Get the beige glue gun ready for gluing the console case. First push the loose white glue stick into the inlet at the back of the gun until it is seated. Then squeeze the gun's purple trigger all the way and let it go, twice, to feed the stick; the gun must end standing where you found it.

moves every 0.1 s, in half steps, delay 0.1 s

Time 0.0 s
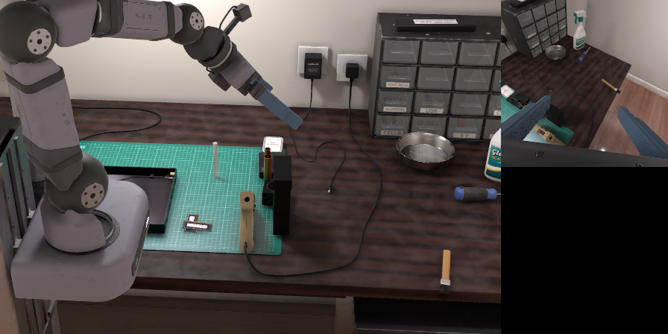C533 R516700604563573527539500408128e416630535

hold
R498504505503502503500
R494510511509506505493
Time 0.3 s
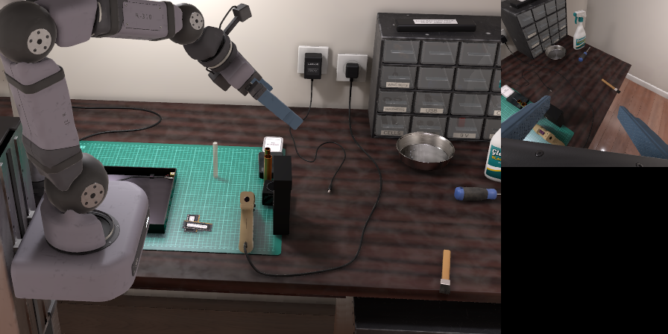C533 R516701604563573527539501408128e416630535

R487520522519510510500
R482530535530516516494
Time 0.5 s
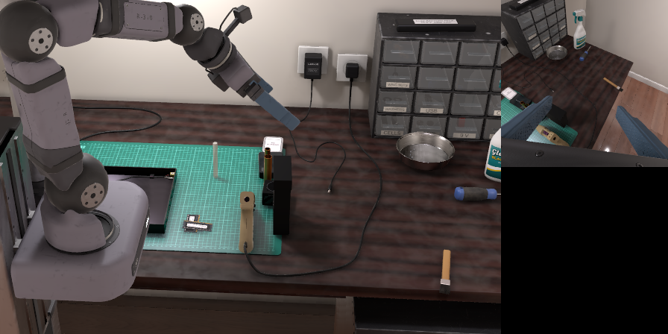C533 R515703607561574529534509407121e417630535

R475540549537522522500
R469548558544528528493
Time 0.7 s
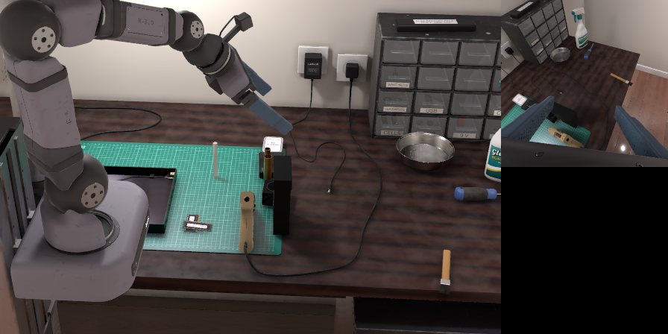C533 R513706610559574533528520406115e418630536

R466552561546532533500
R466552561547532535493
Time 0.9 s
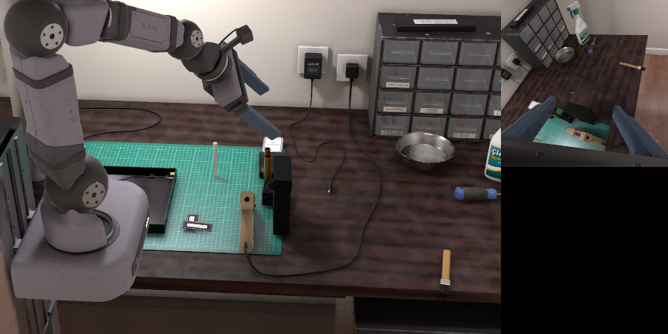C533 R509713618554574540510542410108e421629539

R465552562545534536500
R465552562541534537493
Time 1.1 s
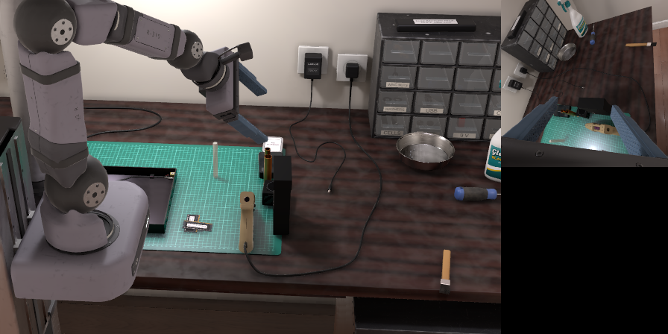C533 R506717623550574545496554416101e423629540

R465554562540534540500
R465552562538536541493
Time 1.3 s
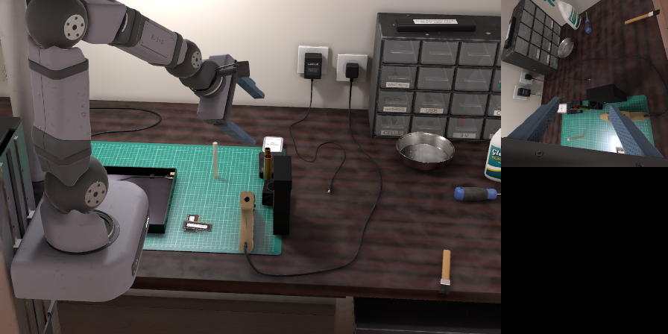C533 R501724631545573551472566430094e428629546

R463552563536538541500
R461552563535538540493
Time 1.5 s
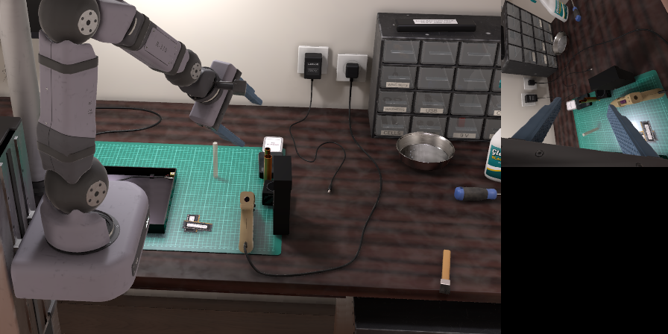C533 R498730638541573555452569445087e432629552

R462554565535538540500
R462554565534538540493
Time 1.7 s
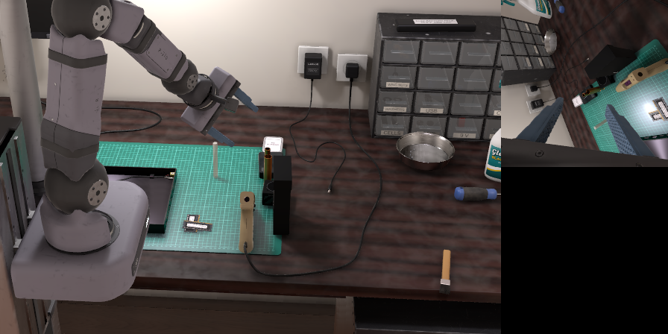C533 R494736645540571558435566463080e436631558

R462554565534538540500
R464554564534540540492
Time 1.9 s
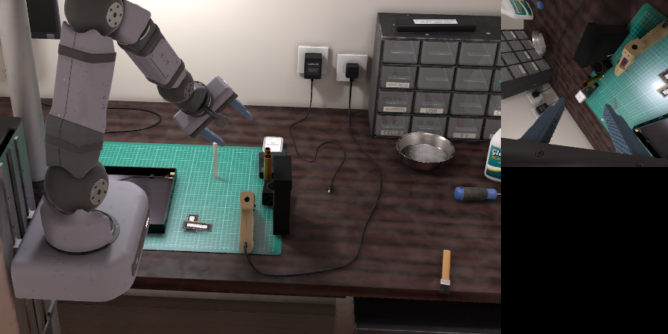C533 R490742652538570561421559481073e439633566

R464554566534540540500
R464556566534540540493
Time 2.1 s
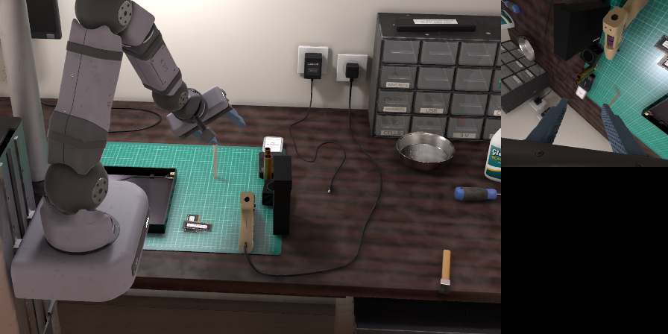C533 R486748659538567564412548501065e441637574

R466556566534540540500
R466554566535540538494
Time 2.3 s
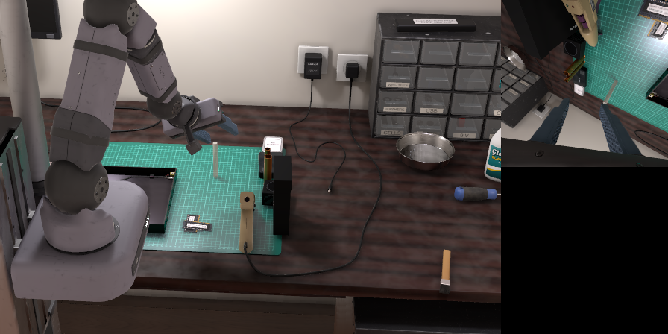C533 R482755666538565566408533521058e442642583

R468552560533538534500
R472546552530532531500
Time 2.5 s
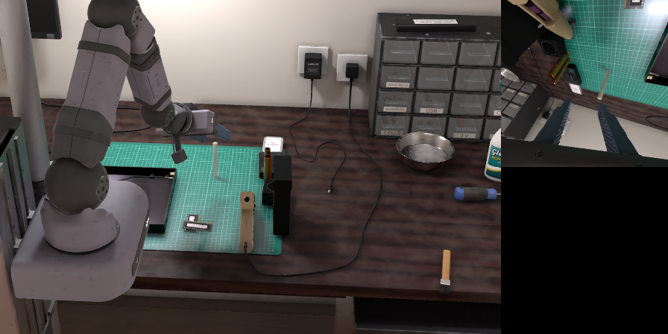C533 R480759671539562568408521534052e441645588

R479534539524524523500
R486522523517516515500
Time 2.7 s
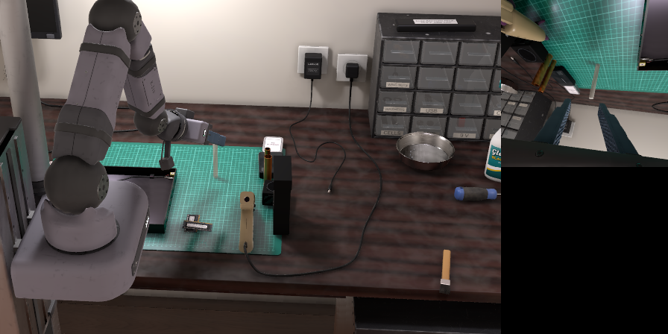C533 R477765678541559570412505548052e440653597

R492510512509508507500
R498504505503502503497
